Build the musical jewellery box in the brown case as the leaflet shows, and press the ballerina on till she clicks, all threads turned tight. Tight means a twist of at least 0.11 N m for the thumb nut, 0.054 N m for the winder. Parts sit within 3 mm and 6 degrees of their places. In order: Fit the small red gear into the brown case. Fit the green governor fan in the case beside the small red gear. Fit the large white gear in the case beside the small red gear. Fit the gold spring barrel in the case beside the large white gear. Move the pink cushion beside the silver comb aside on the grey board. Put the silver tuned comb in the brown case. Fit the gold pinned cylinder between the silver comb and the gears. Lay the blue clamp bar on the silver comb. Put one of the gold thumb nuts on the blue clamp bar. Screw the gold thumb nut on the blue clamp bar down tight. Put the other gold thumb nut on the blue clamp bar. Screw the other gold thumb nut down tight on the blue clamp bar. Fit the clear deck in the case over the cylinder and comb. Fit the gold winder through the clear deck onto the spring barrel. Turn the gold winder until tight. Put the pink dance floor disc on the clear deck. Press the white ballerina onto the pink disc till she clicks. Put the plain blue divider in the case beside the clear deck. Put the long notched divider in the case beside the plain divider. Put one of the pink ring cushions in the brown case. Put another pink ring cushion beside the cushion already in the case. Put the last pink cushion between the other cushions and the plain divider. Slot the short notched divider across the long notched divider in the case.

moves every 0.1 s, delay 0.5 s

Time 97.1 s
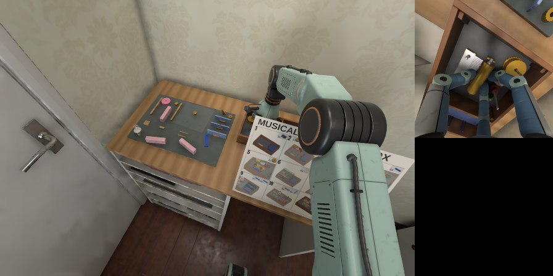C555 R561660379493600495535507594022t500475646i513508646m487508645e559564302

Rt500503499i500498500m500498500
Rt500501500i499500500m501500500
Rt500498500i502501500m498501500
Rt500496500i504502500m496502500
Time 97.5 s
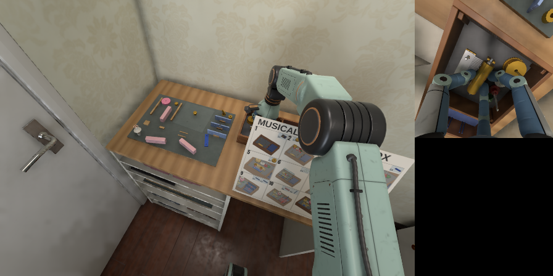C555 R561661379493600495534507594022t500475646i513508646m487508645e559564302

Rt500493500i511505500m489505500
Rt500492500i511505501m490505501
Rt500493500
hold
Rm498501500
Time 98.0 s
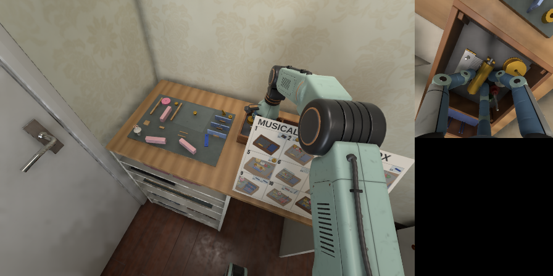C555 R561660379493600495534507594025t500473647i514510646m485509646e559564302

hold
hold
Rt500501500
hold
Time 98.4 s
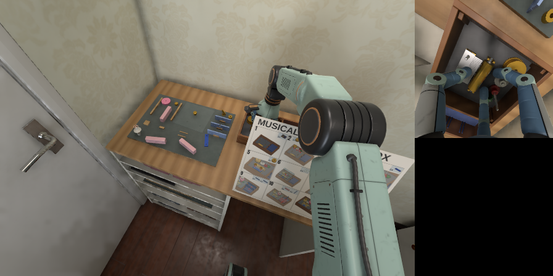C555 R561660379493600495534507594044t500465646i524514646m476514646e559564302

hold
R500493500t500502500
R500485500
R500477500501500499500t500504500
R500473500501500498500t500504500
R500478500503500496500
R500488500504500494500
R499496500503500496500
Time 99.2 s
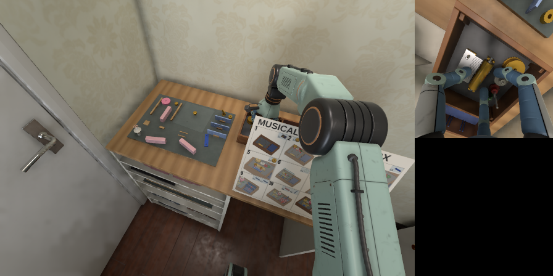C555 R561658379493600495534507594046t500466646i525515647m475515646e559563302

R499499500
hold
hold
Rt500498501i502501501m498501501
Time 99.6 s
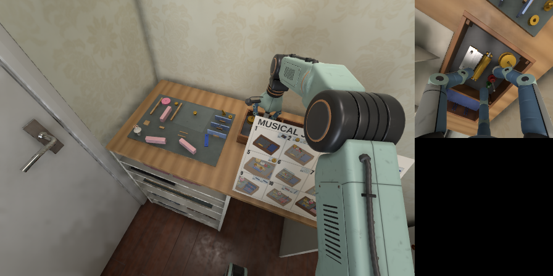C555 R561649379499600499535501594043t500470646i525515647m475515646e557555299

Rt500485504i513507504m487507504
Rt500470504i529517504m470517504
Rt500456500i538522500m461522500
Rt500463497i534519496m466519496
hold
